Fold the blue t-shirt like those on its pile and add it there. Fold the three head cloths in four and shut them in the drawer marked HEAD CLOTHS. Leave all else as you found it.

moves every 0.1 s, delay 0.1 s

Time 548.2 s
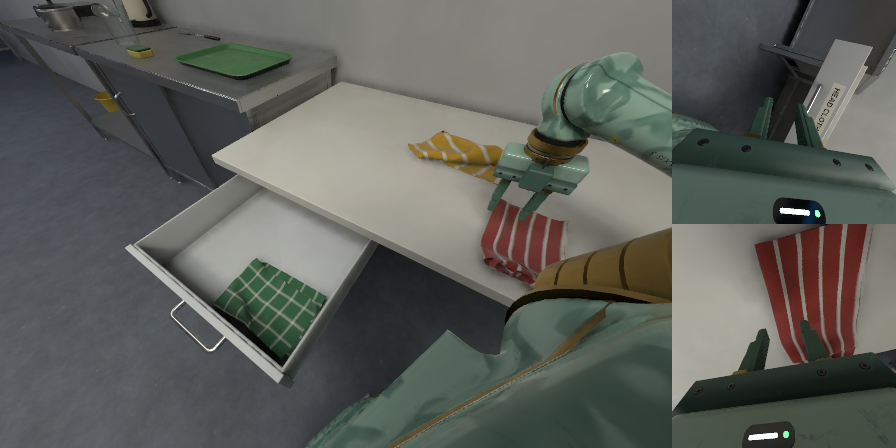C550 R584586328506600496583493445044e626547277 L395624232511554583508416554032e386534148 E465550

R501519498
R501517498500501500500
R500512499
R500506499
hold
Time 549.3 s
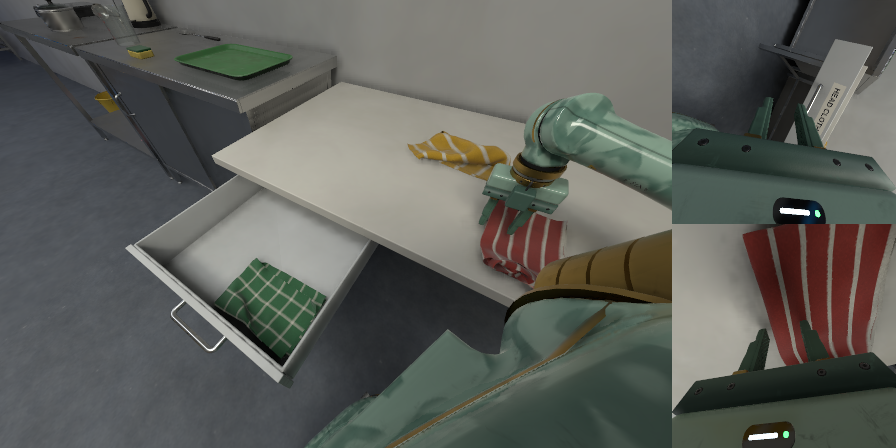C550 R585597328506600496582493444044e626550274 L395625233511554583508416554032e386534148 E465550

R500506500
R500504499
R500503499
R501503499
hold
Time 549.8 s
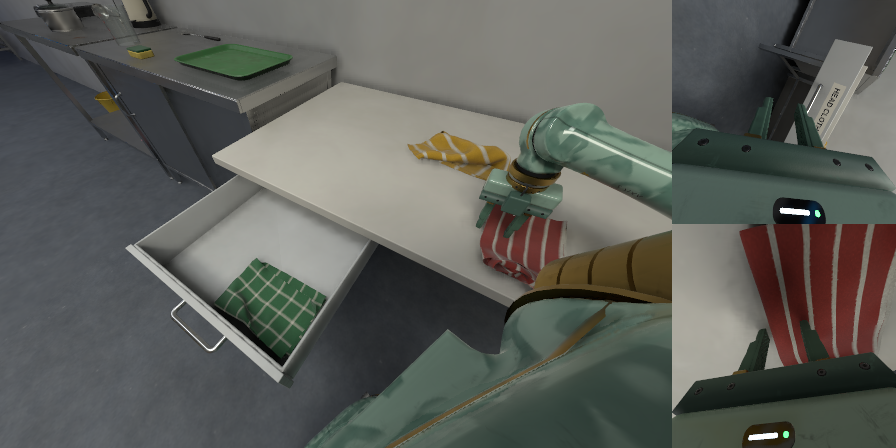C550 R585599328506600497582493444044e626551274 L395625233511554583508416554032e386534148 E465550

hold
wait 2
R501502499499500500492
hold
R500502500500500500492
R500502500
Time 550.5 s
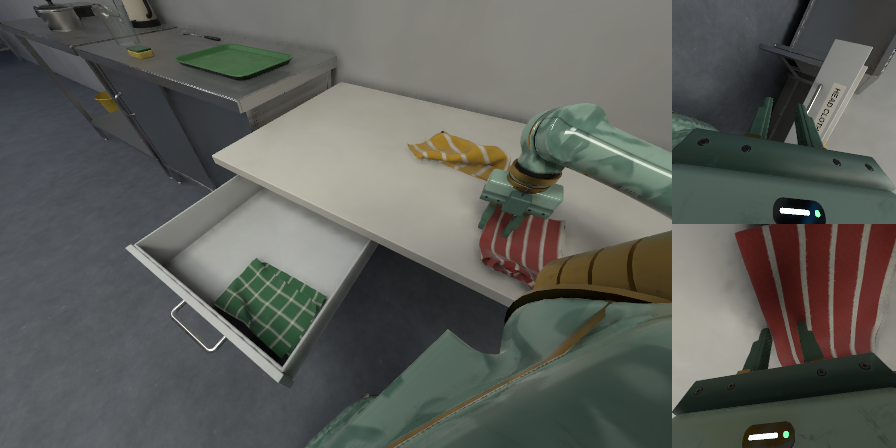C550 R585599328505600496582493444029e626551274 L395625233511554583508416554032e386534148 E465550

R500502500500500500492
hold
R500502500500500500492
hold
R501503500500499500494
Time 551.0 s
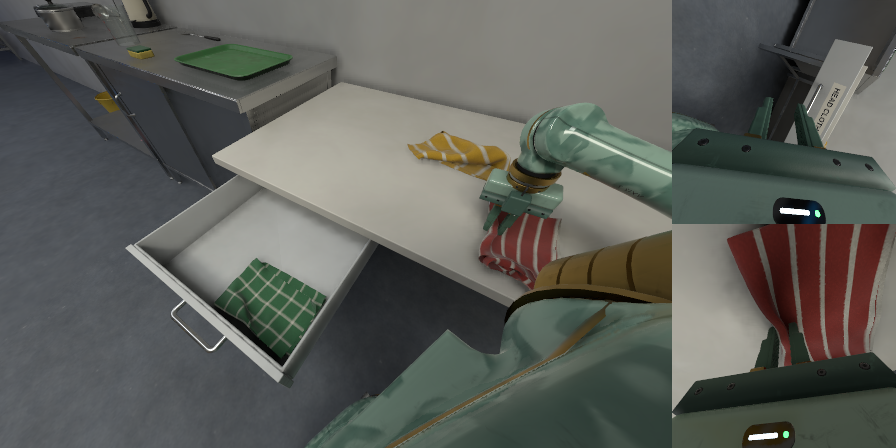C550 R585598328506600497582493444015e626551274 L395625233511554583508416554032e386534148 E465550

hold
R501502499500500500495
hold
R501502500500500500495
hold
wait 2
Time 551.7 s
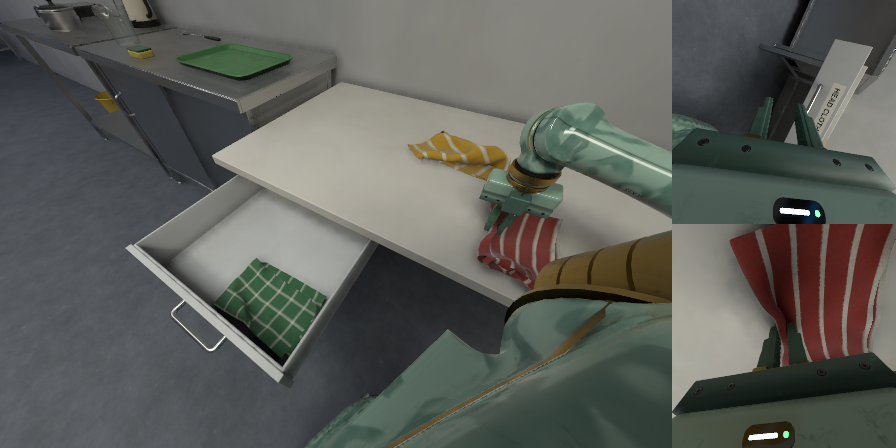C550 R585598328506600497583493444011e626551274 L395625233511554583508416554032e386534148 E465550

hold
R501503499
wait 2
R498497502498500498500
R494492505496499496500
R487489511495498494500
R481488515495498493500
R476492517496499494500
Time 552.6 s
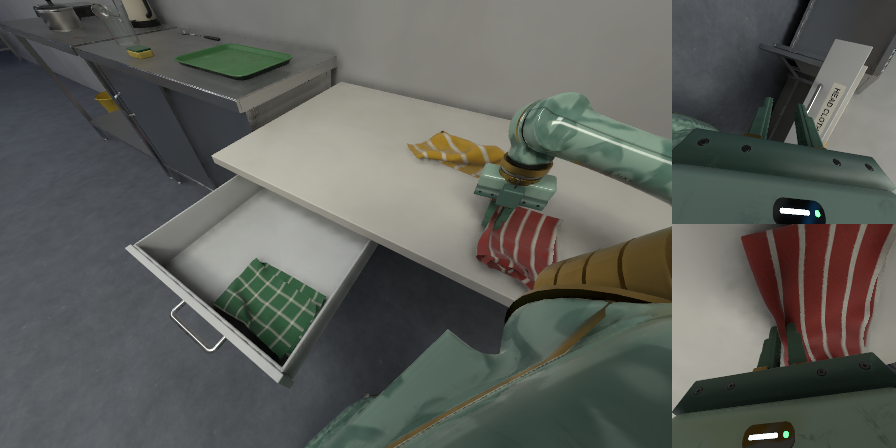C550 R581595331513599491583485446011e624543287 L395625233511554583508416554032e386534148 E465550

R474496517497499495500
R473498517498499496500
R473498518498499497500
R473499517498499497500
R473499517498499497500
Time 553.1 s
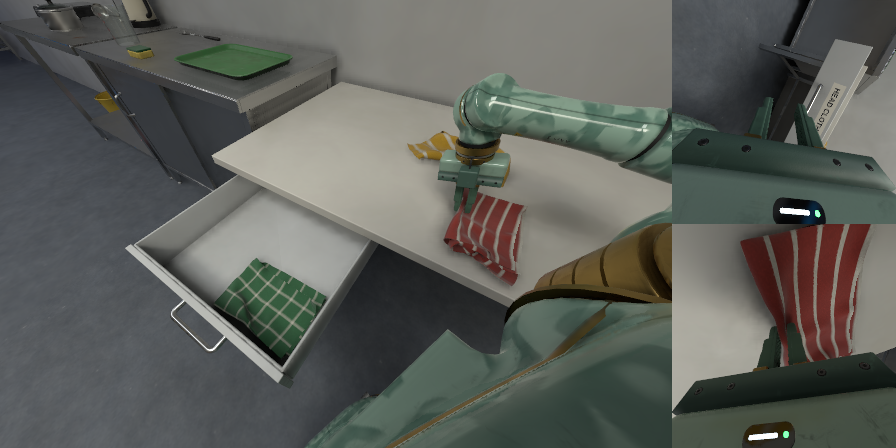C550 R567593341521597486582475449011e612539308 L395625233511554583508416554032e386534148 E465550

R472499517498499497500
R472499516499498497500
R472499516499497497500
R472499517499497498500e471494524
R473500517499497499500e470493522
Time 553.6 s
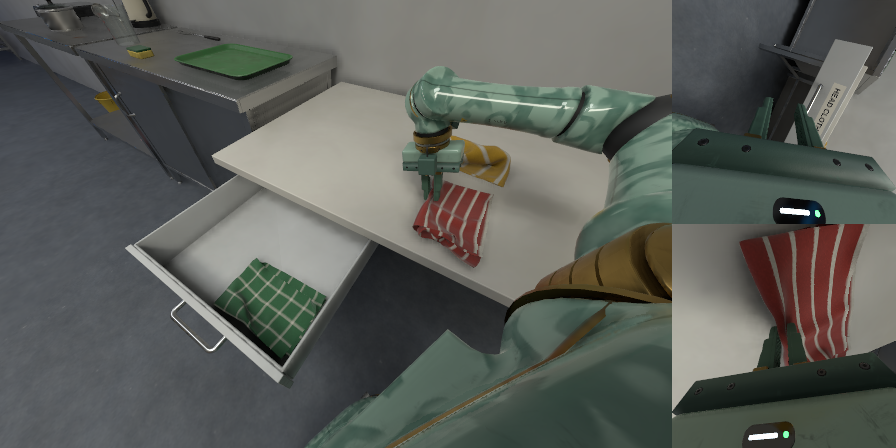C550 R552593350528595483582468453011e597537324 L395625233511554583508416554032e386534148 E465550

R473499517500496499500
R472500517500496499500
R472500517500496498500
R472500515500495498500
R471500514500495499500
